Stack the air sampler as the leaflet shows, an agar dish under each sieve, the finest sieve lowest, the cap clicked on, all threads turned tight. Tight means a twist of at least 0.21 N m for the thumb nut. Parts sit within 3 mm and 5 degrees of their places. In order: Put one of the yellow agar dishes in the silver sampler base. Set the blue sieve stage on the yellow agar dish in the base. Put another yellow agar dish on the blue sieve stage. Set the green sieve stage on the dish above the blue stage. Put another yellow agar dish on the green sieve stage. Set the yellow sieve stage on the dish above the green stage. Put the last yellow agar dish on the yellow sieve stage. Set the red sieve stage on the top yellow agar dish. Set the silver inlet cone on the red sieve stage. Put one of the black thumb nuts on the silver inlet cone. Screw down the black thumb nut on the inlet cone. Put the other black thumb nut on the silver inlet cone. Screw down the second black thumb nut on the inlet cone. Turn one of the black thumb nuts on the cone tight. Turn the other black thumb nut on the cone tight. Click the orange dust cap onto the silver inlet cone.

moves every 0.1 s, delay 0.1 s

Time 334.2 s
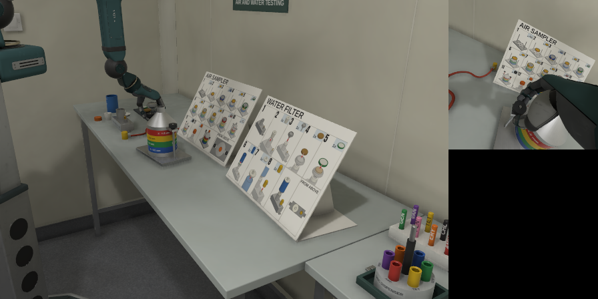C521 R428606620492596526596500529036t512522624i524573625m508573625e398469588

hold
hold
Rt501500500
hold
hold
hold
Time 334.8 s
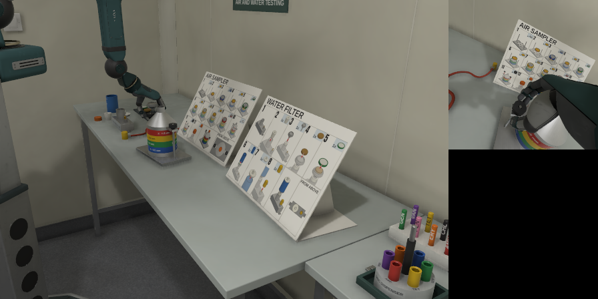C521 R428606620492596526596500529037t515521624i524573625m507573625e398469588

hold
R499500502490487496500
R499500504481473491500
R498499505478466487500
R497499504480464485500
R496500503482465483500
